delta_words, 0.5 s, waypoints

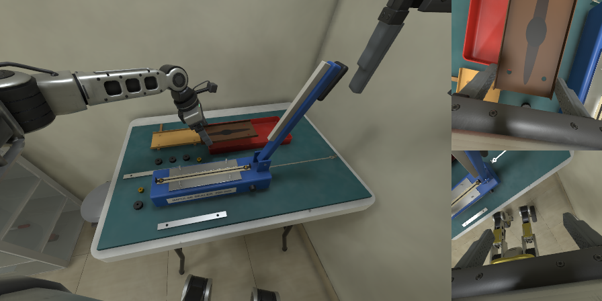R 232 99 205, 0 100 0, 99 0 -16, 110. L -67 388 450, 34 94 7, 21 -1 -98, 90. Base. Head 9 47. Camera 495, 0 73 68, 100 0 0

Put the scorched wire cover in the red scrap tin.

R right 0 tipaway 0 L right 33 down 33 away 54 cw 1 close 4 B500500500 E499499
